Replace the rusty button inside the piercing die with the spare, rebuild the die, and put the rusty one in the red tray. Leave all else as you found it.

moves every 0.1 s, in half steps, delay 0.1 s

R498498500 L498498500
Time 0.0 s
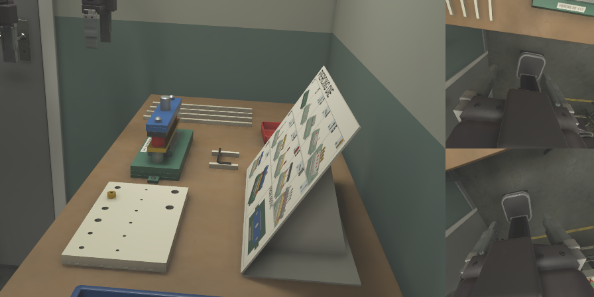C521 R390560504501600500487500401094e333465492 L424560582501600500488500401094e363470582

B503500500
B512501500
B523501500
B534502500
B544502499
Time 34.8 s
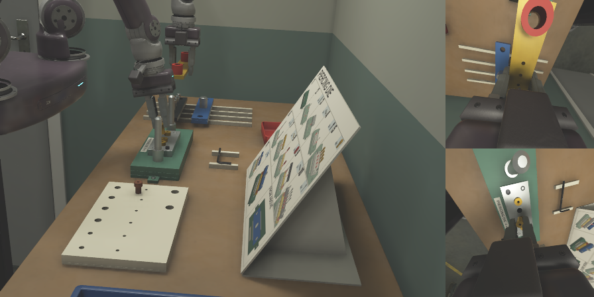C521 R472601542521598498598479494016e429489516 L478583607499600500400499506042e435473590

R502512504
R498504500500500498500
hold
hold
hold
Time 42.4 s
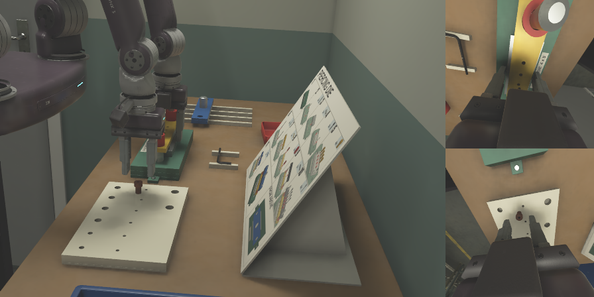C521 R466605478500600500600500494040e436485480 L473608539499600500400499506058e448487552

L496438504
L497422512
L499412528500500500500
L498422552
L497446578
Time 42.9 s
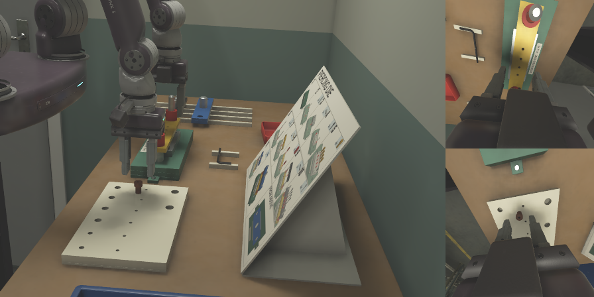C521 R466605478500600500600500494040e436485480 L473590541500600500400500506058e438476559

L498470594
L500488602
L498500604
L496506602
L496514602502500500500
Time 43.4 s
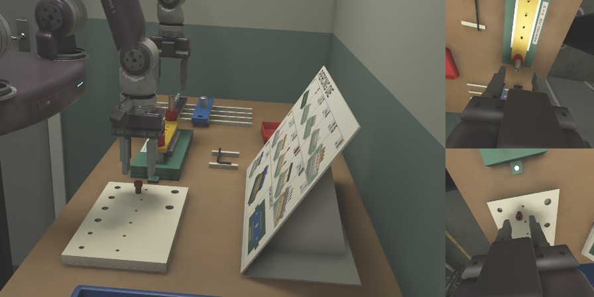C521 R467605478500600500600500494040e436485480 L473583566500600499400500506058e431470572

L498520602
L498528600
L498534598
L496536596
L496536596
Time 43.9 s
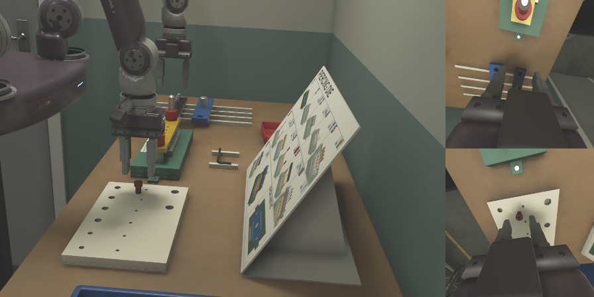C521 R466605478500600500600500494040e436485480 L473589593500600499400500506058e436474585

L496538596
L496538596
L496536592
L496532584
L497526566
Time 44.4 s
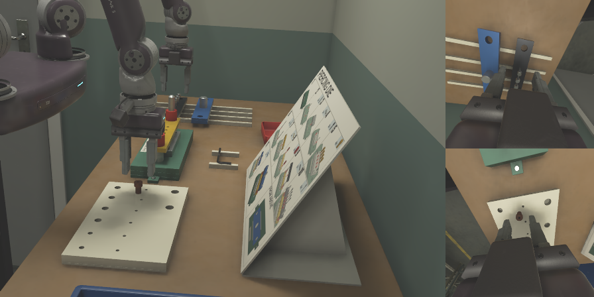C521 R466605479500600500600500494040e436484480 L472599619499600499400500506058e443482601

L498516544
L497508524
L498502508
hold
hold
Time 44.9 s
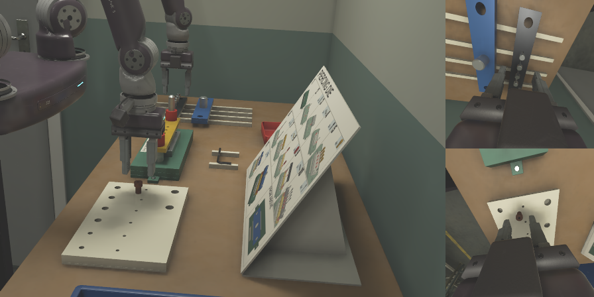C521 R466605479500600500600500494040e436485480 L472604630500600500400500506058e444487608

hold
hold
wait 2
L498506500
L498516500
Re498500500 L498532500e519518517
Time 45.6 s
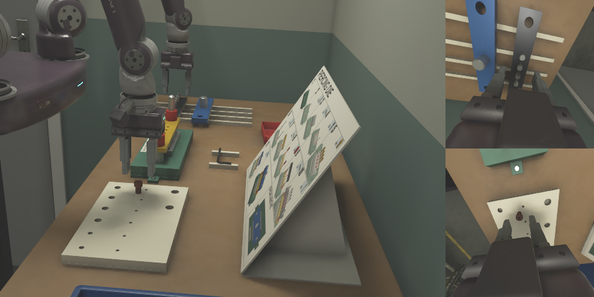C521 R466605479500600500600500494040e436485480 L472605630500600500400499506058e445488609

L498544500498500498500
L498550500
L498546500
L498534498
L498520498
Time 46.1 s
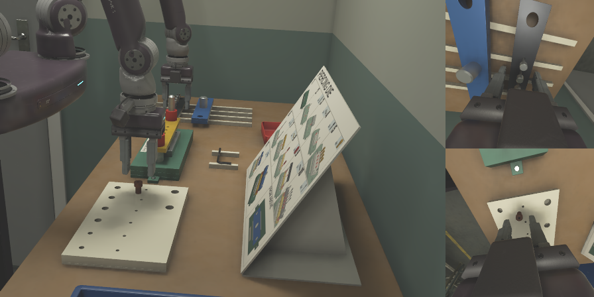C521 R467605479500600500600500494040e436485480 L472617630500600499400500506058e451497614

L496508498
hold
L498498498
L498498498502502500460
L498498498502502500460
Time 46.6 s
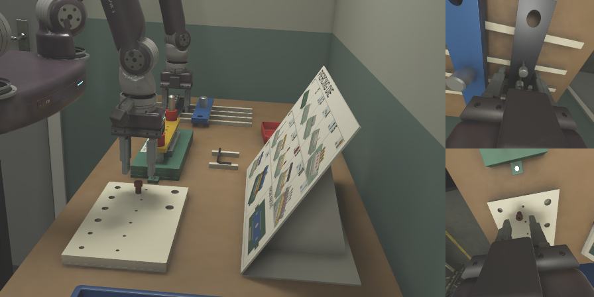C521 R466604479500600500600500494040e436485480 L472619630500600499400500506058e451498614

L498498498500500500460
L498498498500500500490
L498496498500500500490
L498484500500500500490
L498468500
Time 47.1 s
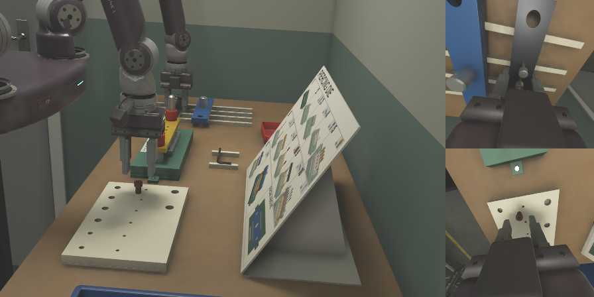C521 R467605479500600500600500494040e436485480 L472619630500600500400500507042e451498614

R496498498 L500440500
L498412498
L498394496
L498390492
L501392478
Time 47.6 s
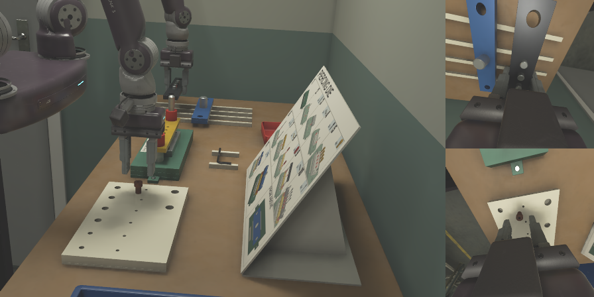C521 R466604479500600500600500494040e436484480 L472600629500600500400500507042e444485609

L500400460
L499416438
L499432418
L500452404
L498470398
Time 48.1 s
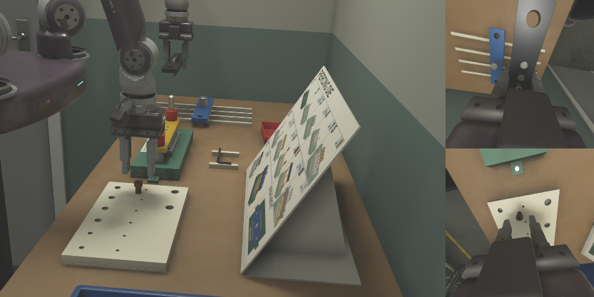C521 R466604479500600500600500494040e436485480 L472579614500600501400500507042e431471593

L498484394498500500500
L498490394
L498492394
L499492392
L499492392
